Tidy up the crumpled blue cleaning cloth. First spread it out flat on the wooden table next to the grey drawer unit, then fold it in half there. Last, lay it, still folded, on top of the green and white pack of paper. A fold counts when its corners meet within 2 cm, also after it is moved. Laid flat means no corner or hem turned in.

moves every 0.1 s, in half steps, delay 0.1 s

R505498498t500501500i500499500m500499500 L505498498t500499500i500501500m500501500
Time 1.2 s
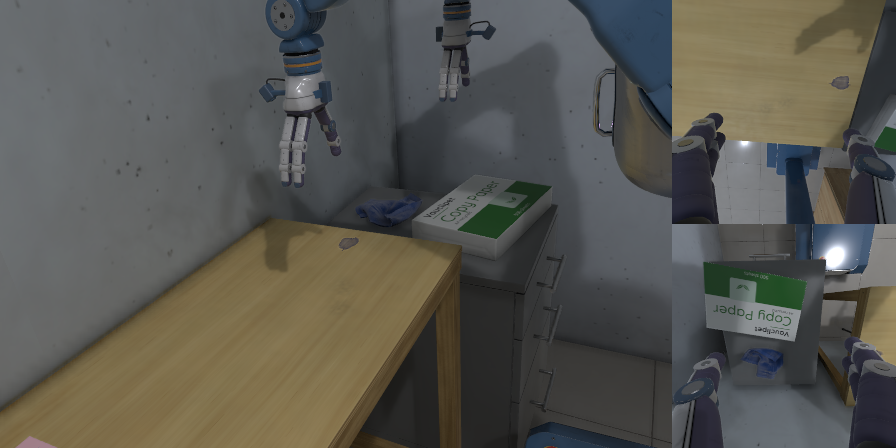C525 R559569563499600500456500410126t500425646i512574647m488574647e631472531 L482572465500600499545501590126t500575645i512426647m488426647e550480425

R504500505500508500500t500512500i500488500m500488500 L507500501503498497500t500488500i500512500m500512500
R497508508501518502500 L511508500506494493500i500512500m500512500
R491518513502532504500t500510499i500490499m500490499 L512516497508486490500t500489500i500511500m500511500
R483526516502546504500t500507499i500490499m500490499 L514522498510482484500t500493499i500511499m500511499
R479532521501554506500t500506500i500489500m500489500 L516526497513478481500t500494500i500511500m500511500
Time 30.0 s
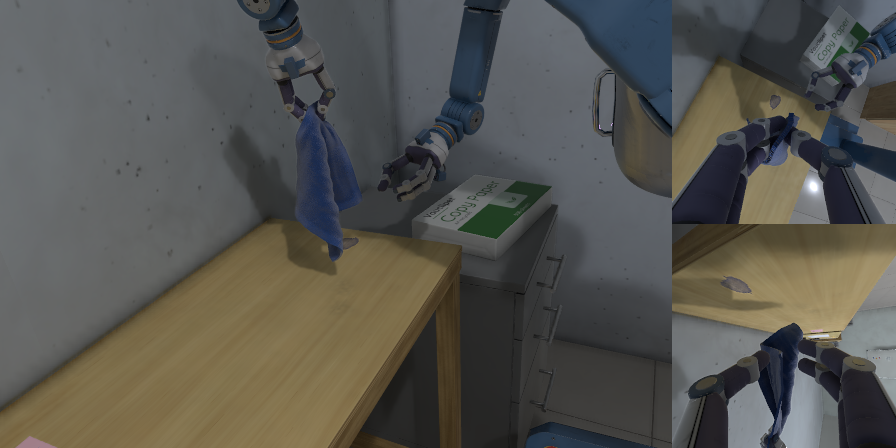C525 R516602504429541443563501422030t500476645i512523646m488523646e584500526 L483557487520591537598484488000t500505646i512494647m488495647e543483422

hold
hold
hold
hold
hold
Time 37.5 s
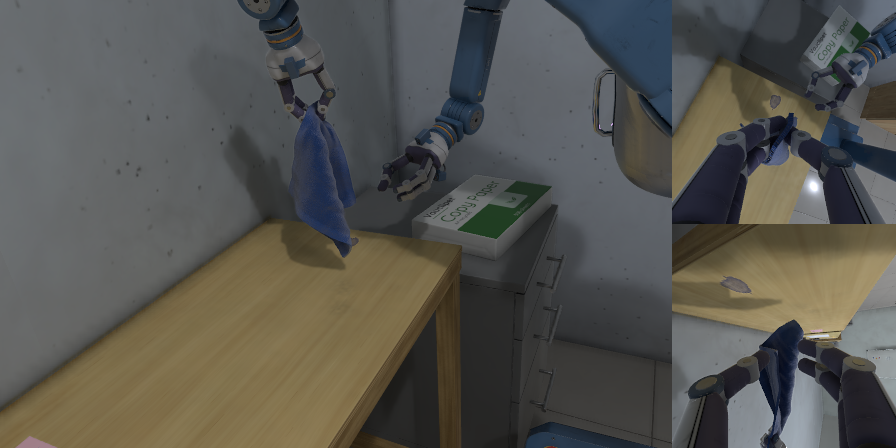C525 R516602504429541443563501422030t500476645i512523646m488523646e584500526 L483557487520591537598484488000t500505646i512494647m488495647e543483422

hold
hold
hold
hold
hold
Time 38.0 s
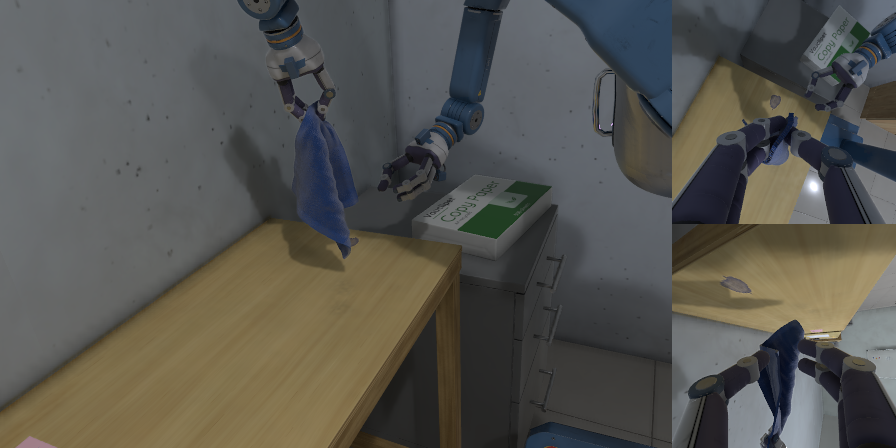C525 R516602504429541443563501422030t500476645i512523646m488523646e584500526 L483557487520591537598484488000t500505646i512494647m488495647e543483422

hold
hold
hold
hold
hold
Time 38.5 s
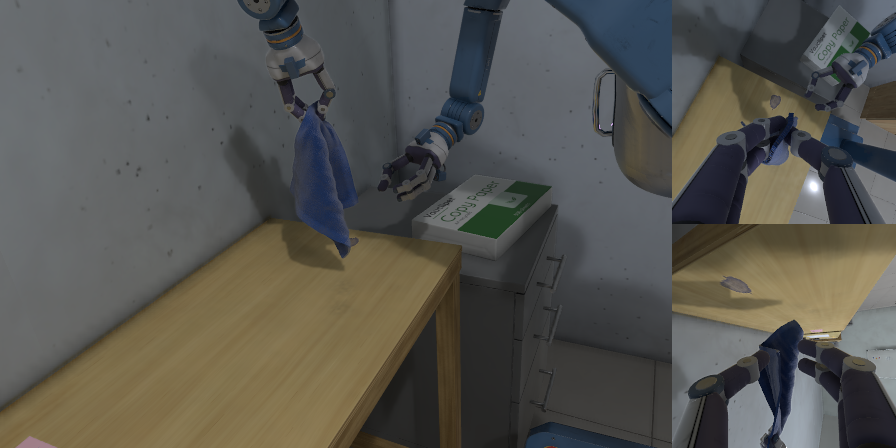C525 R516602504429541443563501422030t500476645i512523646m488523646e584500526 L483557487520591537598484488000t500505646i512494647m488495647e543483422

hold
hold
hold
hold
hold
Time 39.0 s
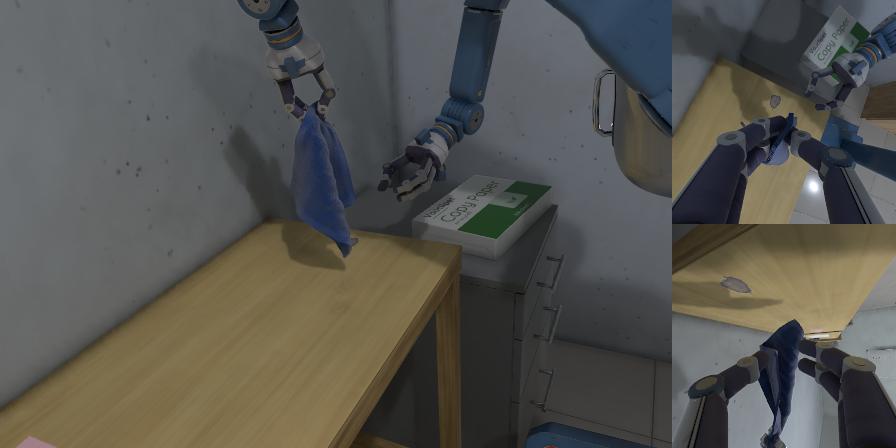C525 R516602504429541443563501422030t500476645i512523646m488523646e584500526 L483557487520591537598484488000t500505646i512494647m488495647e543483422

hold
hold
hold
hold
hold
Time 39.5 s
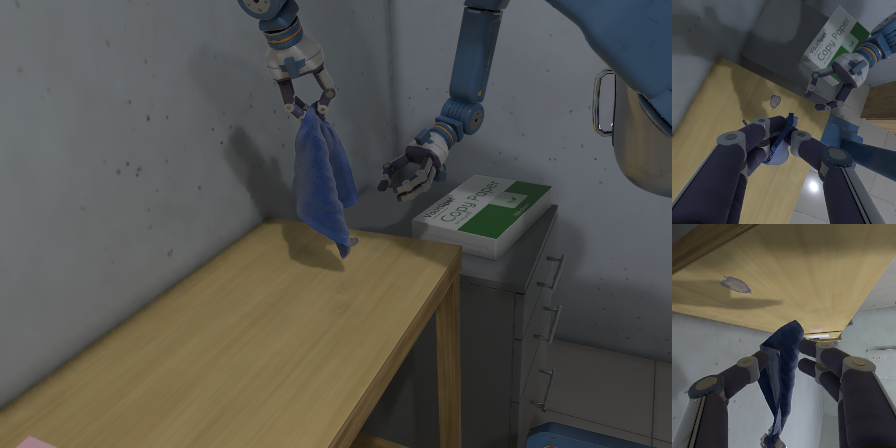C525 R516602504429541443563501422030t500476645i512523646m488523646e584500526 L483557487520591537598484488000t500505646i512494647m488495647e543483422

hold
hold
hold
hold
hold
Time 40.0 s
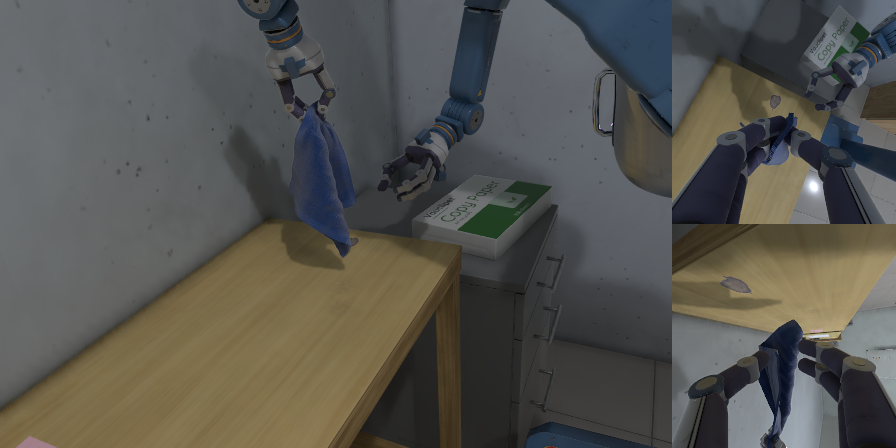C525 R516602504429541443563501422030t500476645i512523646m488523646e584500526 L483557487520591537598484488000t500505646i512494647m488495647e543483422

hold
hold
Ri500499500
R498498495497504503500t500502500i500498500m500499500
R491496491494508507500t500506499i500495499m500496499
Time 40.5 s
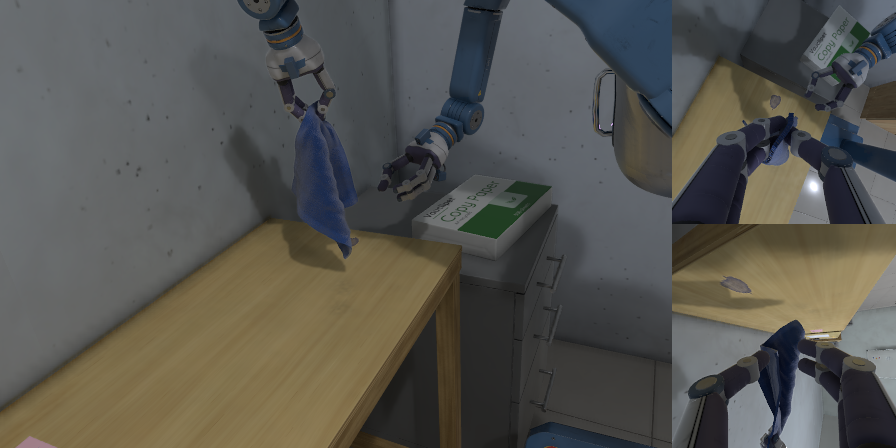C525 R516602504429541443563501422030t500476645i512523646m488523646e584500526 L483557487520591537598484488000t500505646i512494647m488495647e543483422

R484494483491512513500t500502500i500498500m500499500
R478492479489514518500t500499501i500501501
R471492476488516521500i500502501m500501501
R469492475486518522500
R471492476486518522500
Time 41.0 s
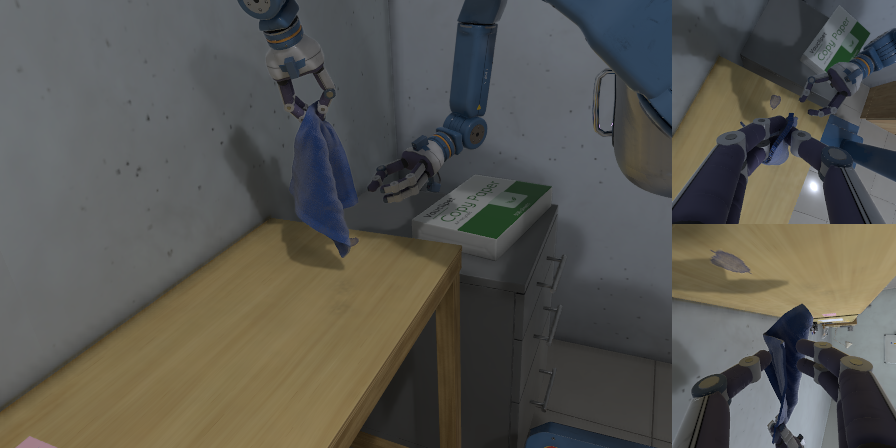C525 R509601499418526449553501415027t500477646i512521647m488522646e578505521 L483557487520591537598484488000t500505646i512494647m488495647e543483422

R478492479487516519500
R484494485491512515500
R491496489493508510500
R497496493
hold
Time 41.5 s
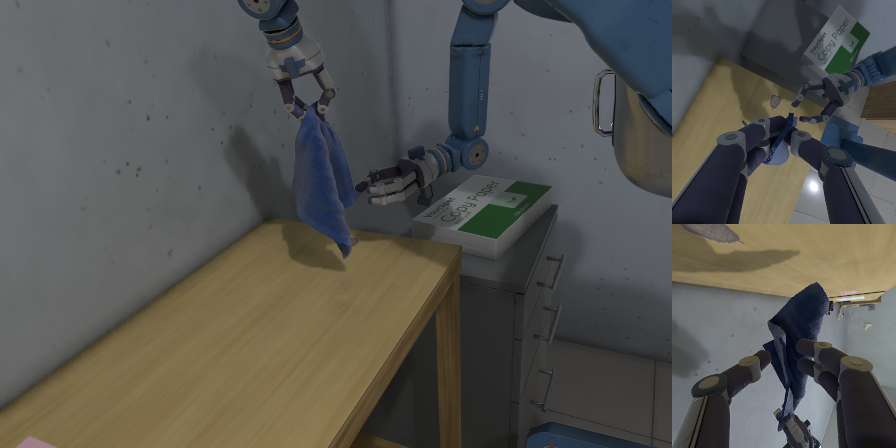C525 R503599496411511456544499410028t500477646i512521647m488522647e571512512 L483557487520591537598484488000t500505646i512494647m488495647e543483422

hold
hold
hold
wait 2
R492500493t500503499i500497499m500498499
R483500486501500502500t500507498i500495499m500495499
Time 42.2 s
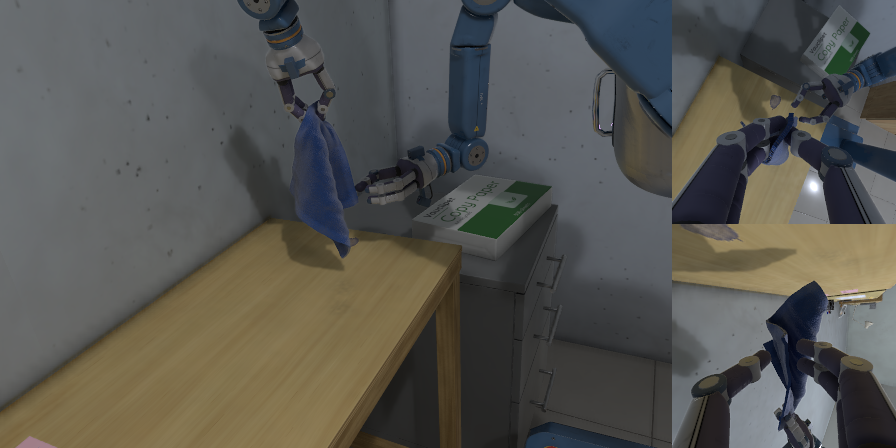C525 R503599496411511457544499410028t500477646i512521647m488522647e571512512 L483557487520591537598484488000t500505646i512494647m488495647e543483422

R476500480t500502499i500498499m500499499
R475500478t500499500i500501500m500500501
R476500480m500501501
R482498484
R491498491
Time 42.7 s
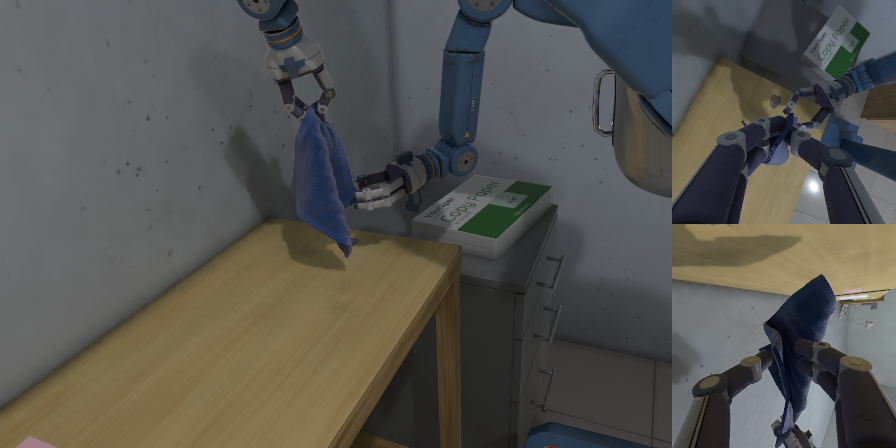C525 R496600492410510457544500410024t500479645i512520646m488520647e568514506 L483557487520591537598484488000t500505646i512494647m488495647e543483422

hold
R503498497
Rt500504501i500496501m500494500
hold
Rt500504500i500495500m500494500
Rt500505500i500494500m500494500
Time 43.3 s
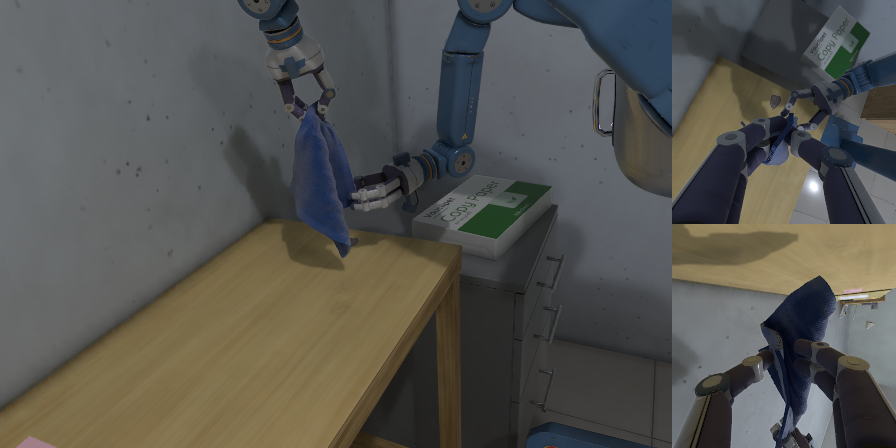C525 R496600491410510457544500410019t500481646i512518647m488517647e568514504 L483557487520591537598484488000t500505646i512494647m488495647e543483422

Rt500506500i500494500m500494500
Ri500494500m500494500
Rt500505500i500494500m500494500
Rt500505500i500494500m500494500
Rt500505500i500494500m500494500
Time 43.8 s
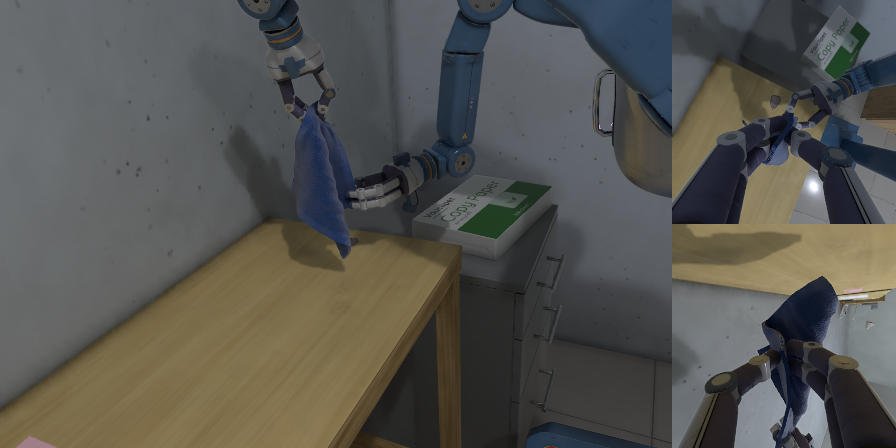C525 R496600491410510457544500410002t500489646i512509647m488508647e568514504 L483557487520591537598484488000t500505646i512494647m488495647e543483422

Rt500506499i500494499m500494499
Rt500507499i500493499m500494499
Rt500507497i500494497m500494497
Rt500516492i500487494m500486493
Rt500524486i500480489m500479489
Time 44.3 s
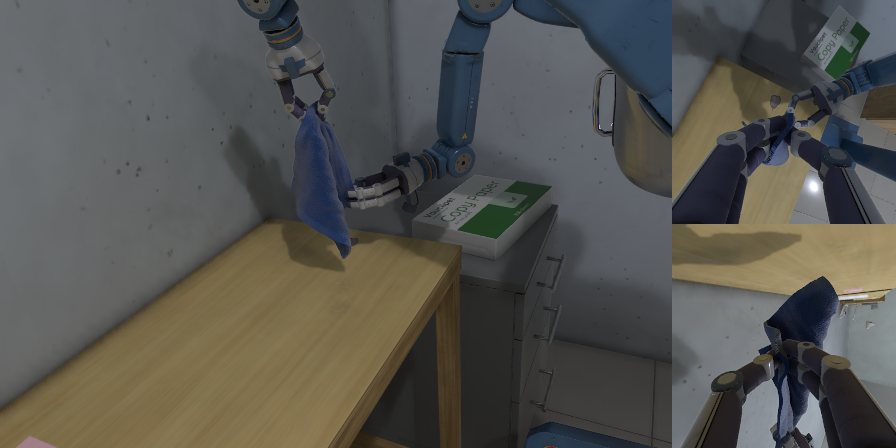C525 R496600491410510457544500410000t500491647i512506648m488506648e568514504 L483557487520591537598484488000t500505646i512494647m488495647e543483422

Rt500526485i500479489m500478489
hold
hold
hold
hold
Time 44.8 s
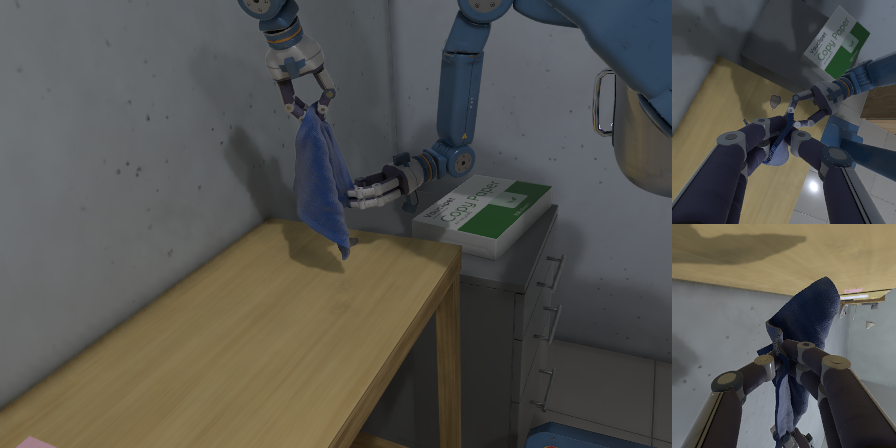C525 R496600491410510457544500410000t500492646i512505647m488503647e568514504 L483557487520591537598484488000t500505646i512494647m488495647e543483422

hold
hold
hold
hold
hold
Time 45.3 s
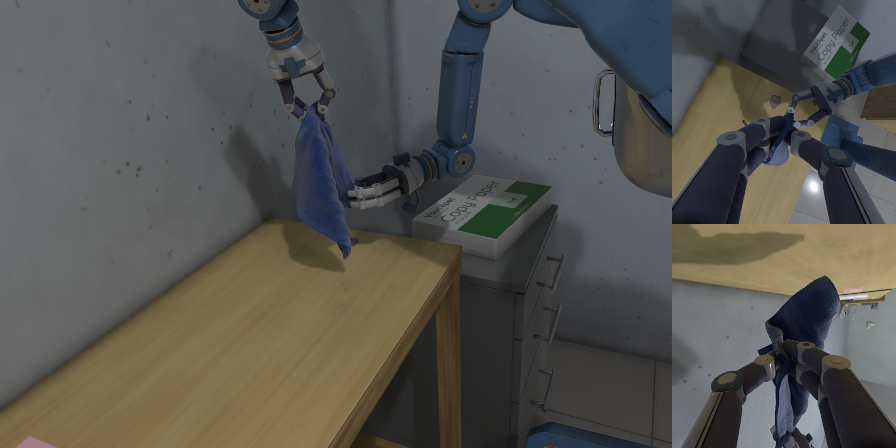C525 R496600491410510457544500410000t500492646i512505647m488503647e568514504 L483557487520591537598484488000t500505646i512494647m488495647e543483422

hold
hold
R514492496505496498500 L515502489506502499500
R526488495510492493500 L525506478512504497500
R540480491516488491500 L535512465520508495500
R550474489519486489500 L543516454525510493500
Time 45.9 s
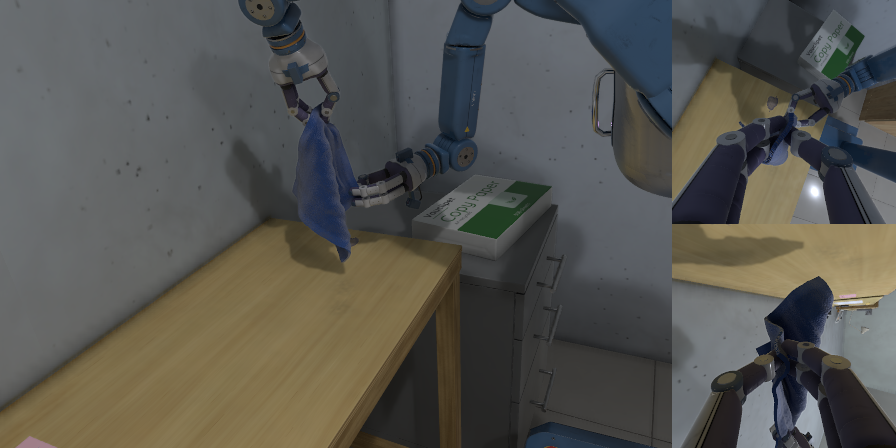C525 R499599491412515454547503412000t500492646i512505647m488503647e569511505 L486558485522589541597483485000t500505646i512494647m488495647e544481420

R562468487524482485500 L551522444532512492500
R568466485528478483500 L557526437536512492500
R572464485529474482500 L562528433540512491500
R572464485528472483500 L563528434540510491500
R572464485527472481500 L561530435539510494500
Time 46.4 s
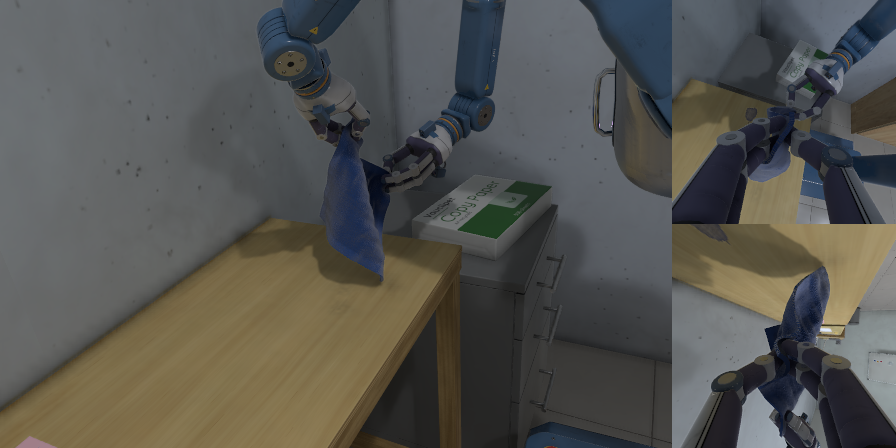C525 R515591488425537446562514423000t500493646i512505647m488503647e578492505 L499565471532570563594483471000t500505646i512494647m488495647e543474404

R574464484527470481500 L563530434541510495500
R574464484527468481500 L562530433541510495500
R571464483525468482500 L561530431540508495500
R570464484523468483500t500524486 L559530432540506495500
R568466485521468484500 L558528434538506496500
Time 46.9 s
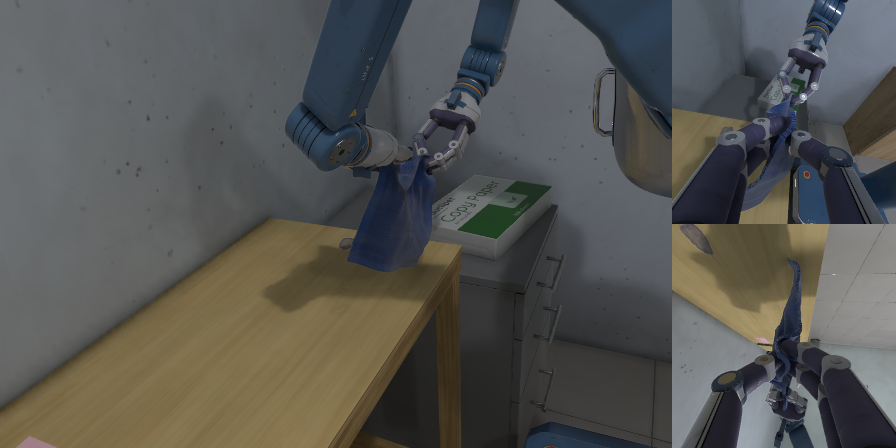C525 R535582484450562440584518448000t500493646i512505647m488503647e596471498 L516573454541539582590492458000t500505646i512494647m488495647e531483371

R560470486518472485500 L551524442533504496500
R550476489514476487500 L543520450527504497500
R538482492511482491500 L533514461520502495500
R526488495508488494500 L523508472512502497500
R515494495 L514502483
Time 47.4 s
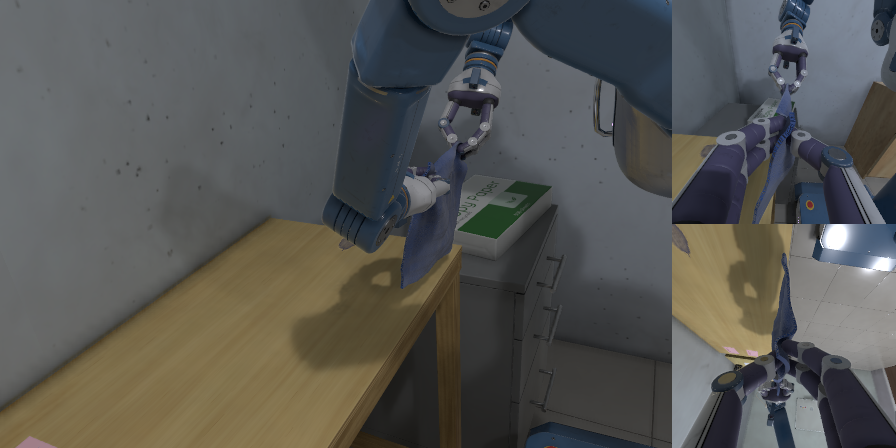C525 R546578482466573441593515466000t500493646i512505647m488503647e603465491 L526577444544519588589499455000t500505646i512494647m488495647e526497353

hold
L503496492500500500500
hold
hold
L503498492
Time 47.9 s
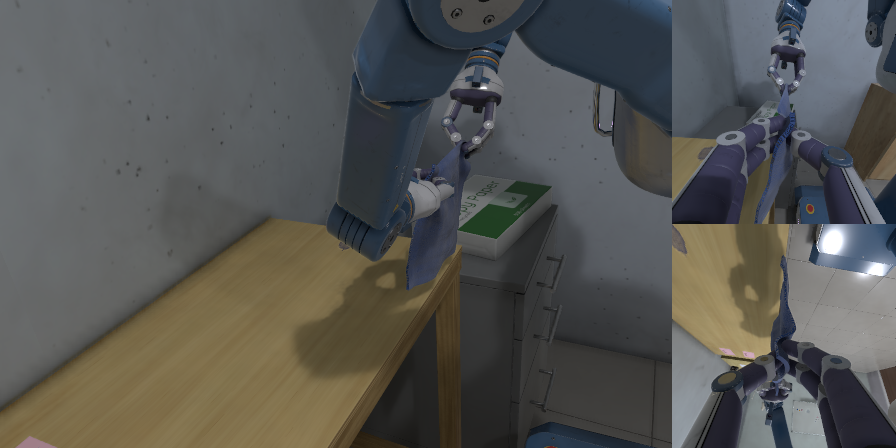C525 R547577482468574441593514467000t500493646i512505647m488503647e604464489 L526577443545517588589500454000t500505646i512494647m488495647e526499351

hold
R503496497
hold
hold
R502498495
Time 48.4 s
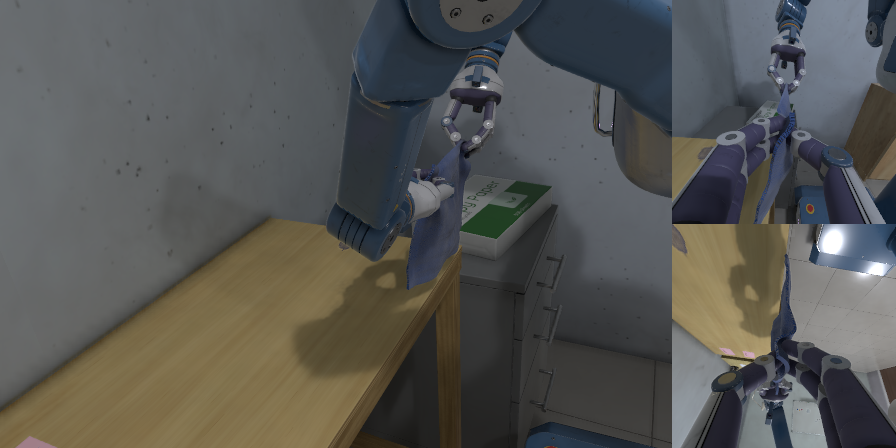C525 R547577482468574441593514467000t500493646i512505647m488503647e604464489 L526577443545517588589500454000t500505646i512494647m488495647e526499351

hold
hold
hold
hold
hold
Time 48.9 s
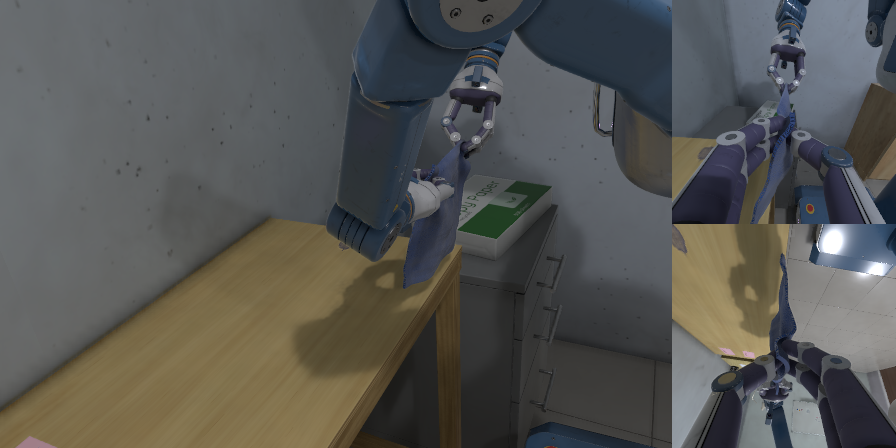C525 R547577482468574441593514467000t500493646i512505647m488503647e604464488 L526577443545517588589500454000t500505646i512494647m488495647e526499351

hold
hold
hold
hold
hold
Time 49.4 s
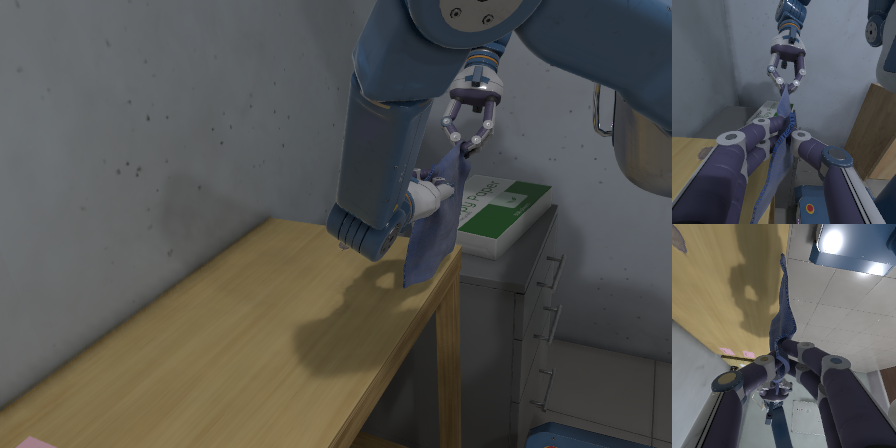C525 R547577482468574441593514467000t500493646i512505647m488503647e604464488 L526577443545517588589500454000t500505646i512494647m488495647e526499351

hold
hold
hold
hold
hold
R517506490 L517506484498498501500
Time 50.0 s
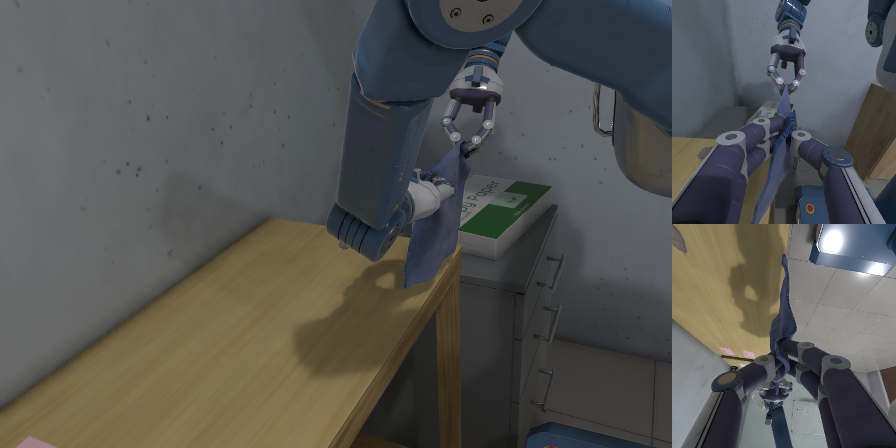C525 R547577482468574441593514467000t500493646i512505647m488503647e604464488 L526577443545517588589500454000t500505646i512494647m488495647e526499351

R532518483 L531516475496494502500
R540532477 L541530469494492501500
R539546476 L542542466494490501500
R526566484 L528562474492490501500
R510580493499498498500 L511576486493490503500
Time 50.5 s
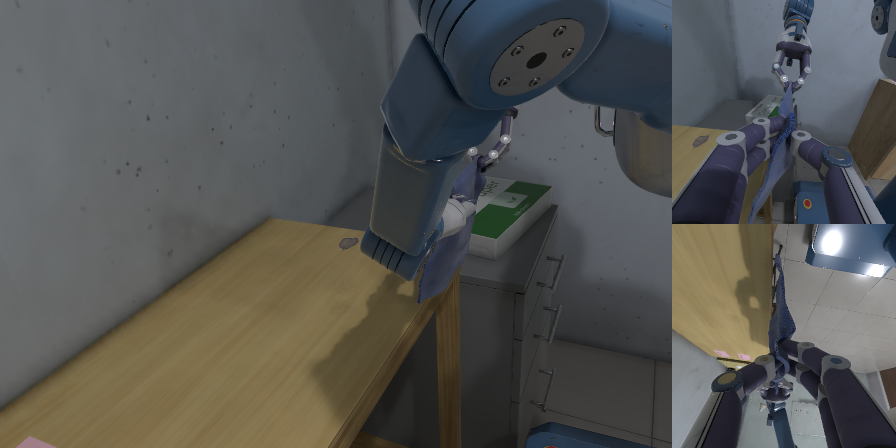C525 R554585478467574441593515467000t500493646i512505647m488503647e601466487 L533585439539520590592500460000t500505646i512494647m488495647e529508339

R498586501 L500584496491490504500
R495586502 L496584500491490504500
R493584503 L490582502493488503500
R483578506504502498500 L481576506493486503500
R462568517511502495500 L463564519488476503500
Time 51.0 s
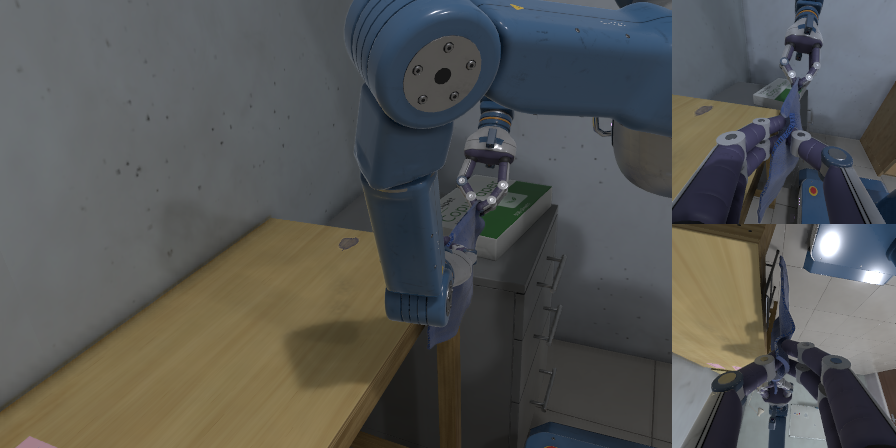C525 R553607479469574440594513468000t500493646i512505647m488503647e584482498 L532607440530526592595500469000t500505646i512494647m488495647e518514355

R442556526518500492500 L445552529484466503500
R431542531524500489500 L434540534484462503500
R425534534524500489500 L429532537484460503500
R424528536524500489500 L423526539486462502500
R421524540522500490500 L420522542487464501500
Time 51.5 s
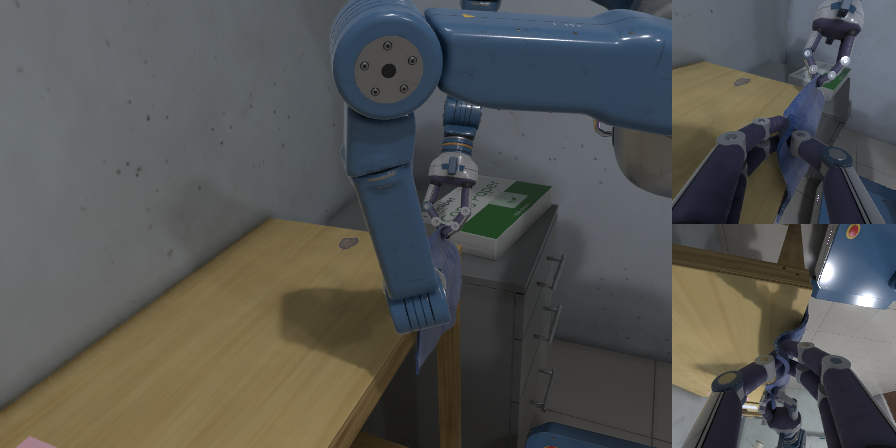C525 R534621488477586454595510470000t500493646i512505647m488503647e574494495 L514621450501540592600500499000t500505646i512494647m488495647e513517382

R421518540519500494500 L419514545491472500500
R419512539515500500500 L419508545494478501500
R421506538513498501500 L417504544496482502500
R423504539513498501500 L419502543498482501500
R423504539513498501500 L418502546497482499500
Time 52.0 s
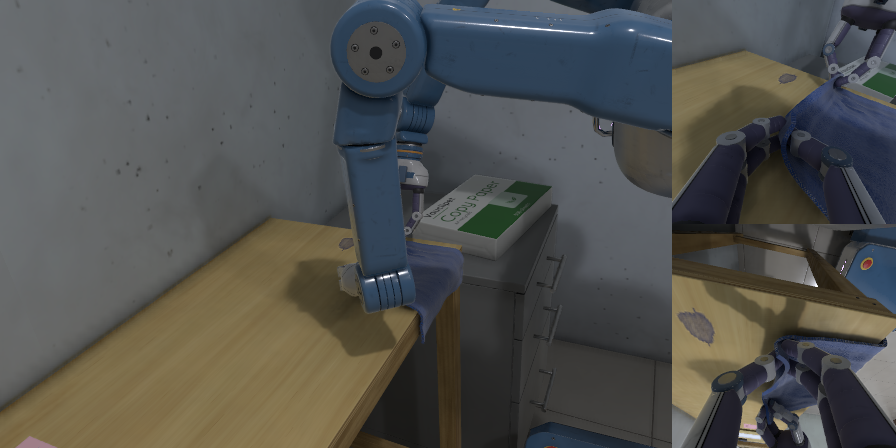C525 R515624499480592465596510473000t500493646i512505647m488503647e571501497 L494624461485544588599500517000t500505646i512494647m488495647e514517397

R423504539513498501500 L419502545497484499500
R423502539513498501500 L419502545497484499500
R423502539514498502500 L421502544497484499500
R430502534512498501500 L429502541498484501500
R445504529509498500500 L439502534498486501500
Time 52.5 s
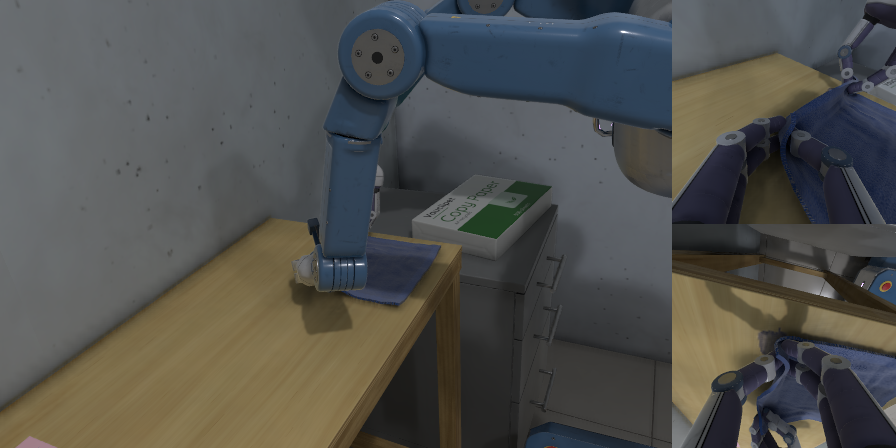C525 R493626510481595476596513476000t500493646i512505647m488503647e567514502 L473626473474546585596499529000t500505646i512494647m488495647e516521409

R467506519508500499500 L454502525498490501500
R489508509505500498500 L470500516498494501500
R502502499 L487498506498496501500
R509500496
R516500493500500500500
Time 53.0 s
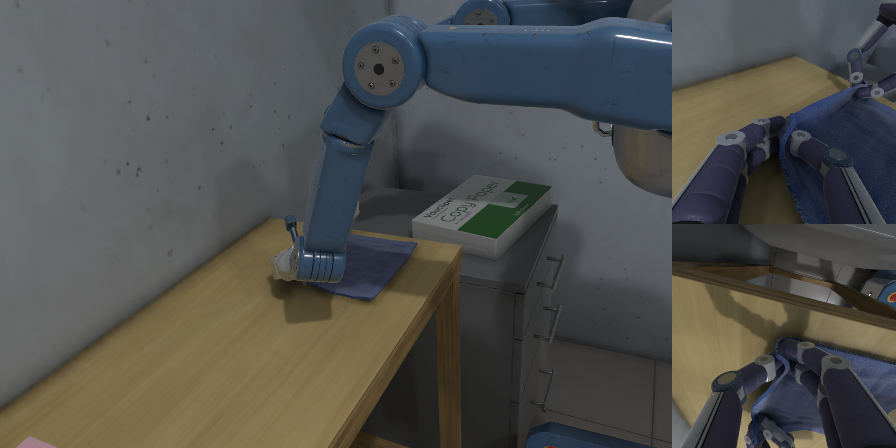C525 R484627515482596481596513477000t500493646i512505647m488503647e565527504 L463626479469547582594500535000t500505646i512494647m488495647e517525413

hold
hold
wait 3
R525508491
hold
R526508490
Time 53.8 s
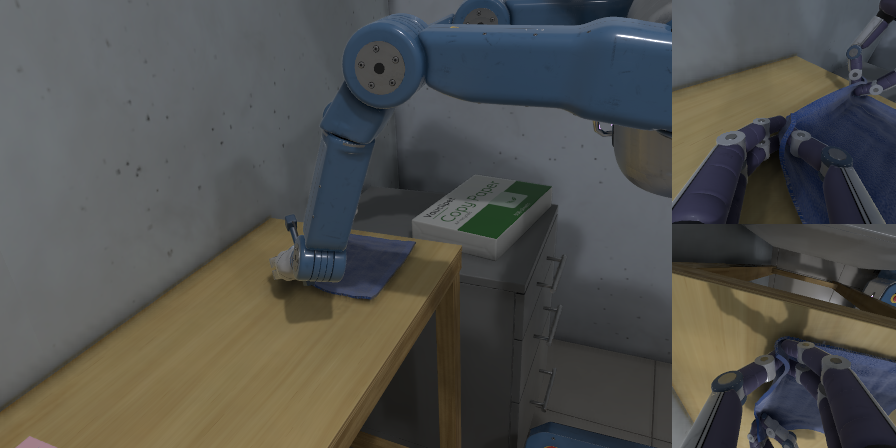C525 R484627516481596481596514477000t500493646i512505647m488503647e565527504 L463626478469547582593500536000t500505646i512494647m488495647e517525414

hold
hold
hold
R521506493t500520488i500483491m500484491 L501498497t500478487i500516491m500515492
R521508493t500504495i500498496m500500496 L498498496t500495495i500501497m500501497
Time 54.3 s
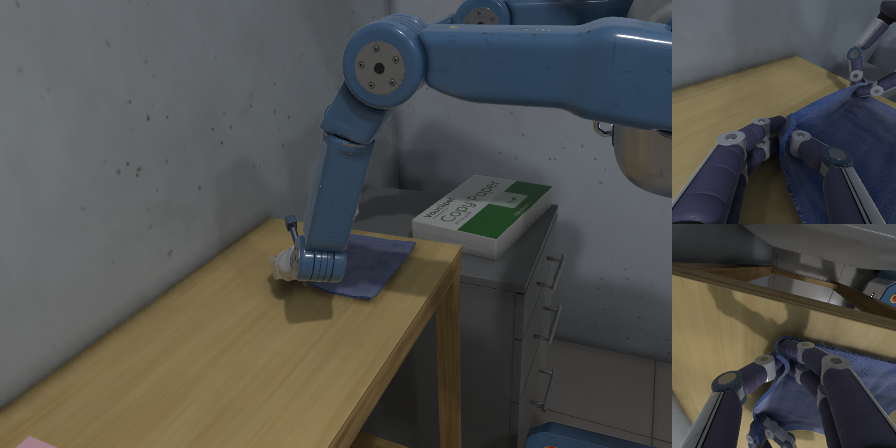C525 R484627515481596481596514477000t500493646i512505647m488503647e565526504 L463626478469547582593500536000t500505646i512494647m488495647e517525414

R522510495t500486499i500516499m500516499 L498498496t500516499i500485499m500484500
R522510495498500495500t500479501i500521500m500523500 L498496496t500519500i500479500m500479500
R522508495t500477502i500523501m500524501 L498496496t500524500i500478500m500478500
R525508493t500488501i500512501m500514501 L498496496t500514500i500488500m500488500
R526510490t500497500i500505500m500505500 L498498496t500506500i500496500m500496500
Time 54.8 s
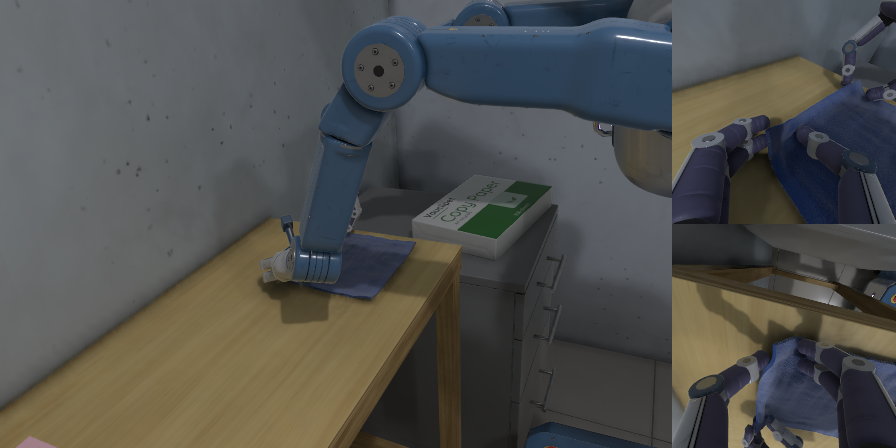C525 R483627517481596481596514477036t500472646i512525647m488525647e565530505 L461626478468548582593500536035t500526645i512474646m488475646e517525413

R525510491t500500499i500502500m500501500 L497496497t500501500i500499500m500499500
R518510496501498502500t500500499 L489494494
R512506503503498507500t500499500i500502500 L481490491
R511492506504500509500 L479478488
R514474507504500509500 L484464485
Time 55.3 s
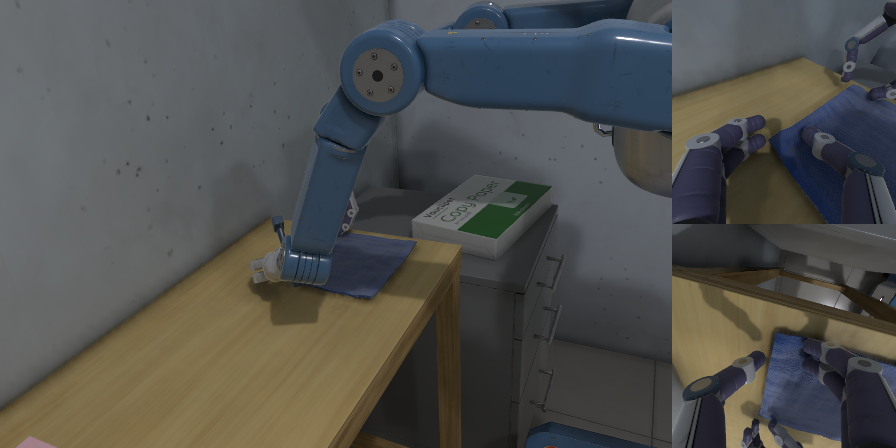C525 R479627519477596483596519478041t500471645i512529647m488528647e565531506 L457626477469547582593500536040t500529645i512472646m488472646e516526411

R520450506502494505500i500499500 L492442482498502501500
R529436507503486501500t500501500 L504430479492506501500
R539452498505464498500 L517442479477520502500
R546480490509442496500 L532464479460534503500
R547498488511426495500 L539480476445544505500
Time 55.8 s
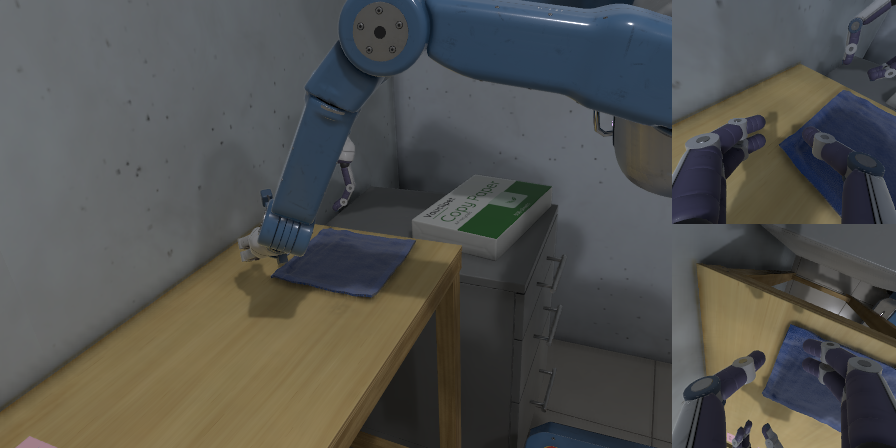C525 R480613522474595484597526495040t500471645i512529647m488528647e567518506 L457613472475556579596504527040t500529645i512472646m488472646e517514406

R547502488511418495500 L543484474440548507500
R548500485512414497500 L546484475438550508500
R550498484514414496500 L546484475437548506500
R550496484514416496500 L543486478443544506500
R547496483514414496500 L539488480450540505500
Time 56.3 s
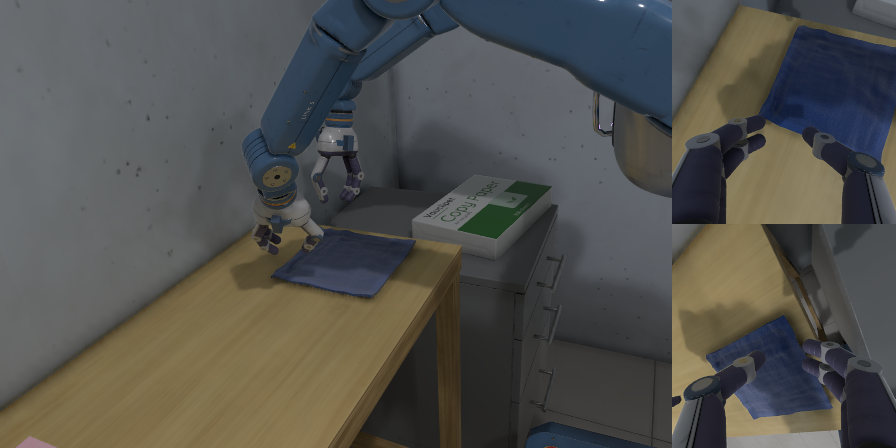C525 R486610521486598483575521563040t500471645i512528647m488528647e567516506 L467610466498588547597513481040t500529645i512472646m488472646e524500410

R545498482513414499500 L533490485458534504500
R540498482512414503500 L527492488466526502500
R533496481510414508500 L522494490477518502500
R532498479508414512500 L515496493486512502500
R532500479508414512500 L509496496
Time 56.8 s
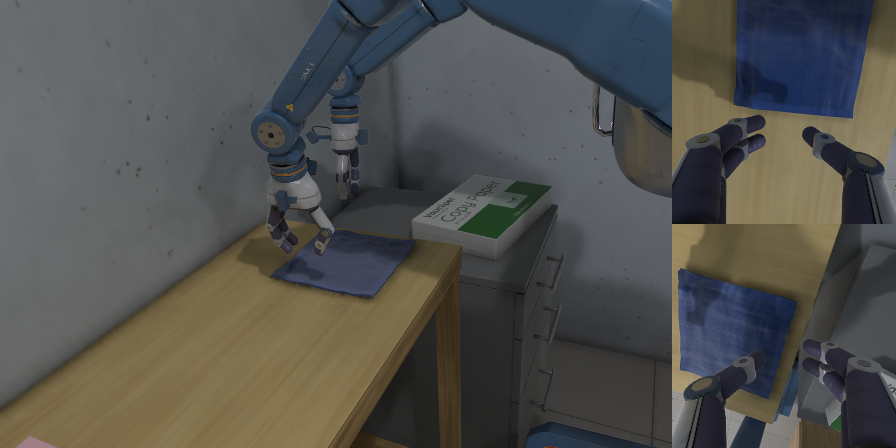C525 R493608519493599488510513599040t500471645i512528647m488528647e568510502 L473608462502598518590506456040t500529645i512472646m488472646e530497419

R529498481508414512500 L505498498
R522496481508416512500
R524496480506416513500
R523496483506422513500
R519496485505434511500
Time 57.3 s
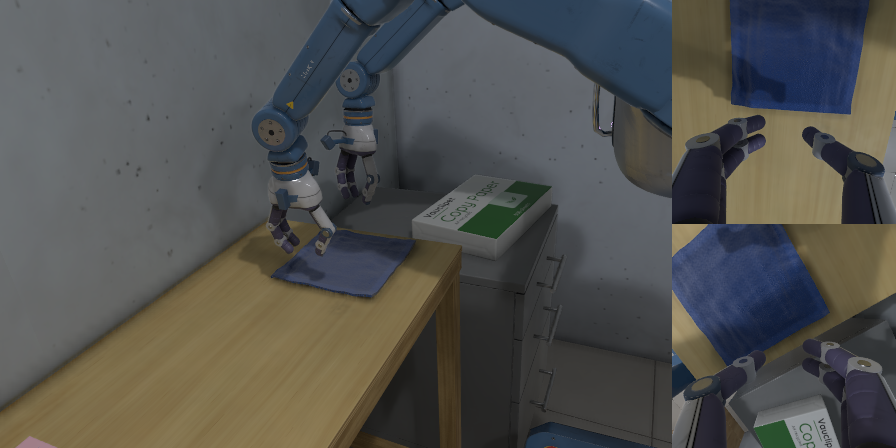C525 R499609515491599489439504580040t500471645i512528647m488528647e570503498 L473608461502599516589505454040t500529645i512472646m488472646e531497420

R518498485504446509500
R514498487503456507500
R511498491502468505500
R508496494502480504500
R506496495501490502500
